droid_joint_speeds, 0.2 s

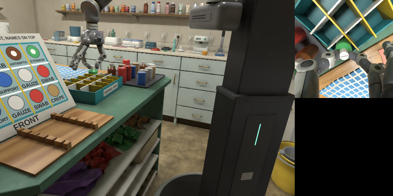R joints -43 67 28 72 -49 56 -47, 403 575 907, 0 2 -100, -34 94 2, 16, tips 0 -21 175, 30 97 176, 0 19 177, -30 100 174. Torso joints 911. Base. Camera -705 506 1109, 93 -19 -33, -19 -98 5

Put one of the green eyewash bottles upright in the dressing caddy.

[0.00, 0.01, 0.00, -0.04, 0.00, 0.02, -0.02, 0.99, 0.000, 0.000, 0.000, 0.000, 0.000, 0.000, 0.000, 0.000, 0.000, 0.000, 0.000, 0.000, 0.000, 0.000, 0.000, 0.00]
